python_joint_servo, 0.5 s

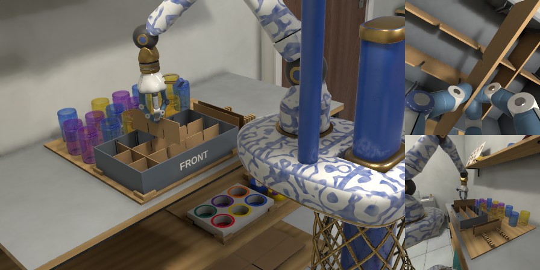R joints -13 31 20 104 -12 49 -51, 449 219 175, -5 0 -100, 1 100 0, 0, tips 0 -9 146, 5 5 146, -5 5 145. Torso joints 589. Base. Camera -712 1104 803, 66 -61 -43, -70 -72 -5
arm.servo_j([-0.223, 0.543, 0.354, 1.817, -0.205, 0.863, -0.887])
arm.gripper.move(0.000)
arm.move_thumb(0.000, -0.009, 0.146)
arm.move_index(0.005, 0.005, 0.146)
arm.move_middle(-0.005, 0.005, 0.145)
torso.move(0.589)
base.move(0.000, 0.000, 0.000)

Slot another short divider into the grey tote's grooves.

arm.servo_j([-0.260, 0.559, 0.336, 1.819, -0.239, 0.862, -0.850])
arm.gripper.move(0.019)
arm.move_thumb(0.000, 0.012, 0.134)
arm.move_index(-0.018, -0.010, 0.126)
arm.move_middle(0.017, -0.010, 0.128)
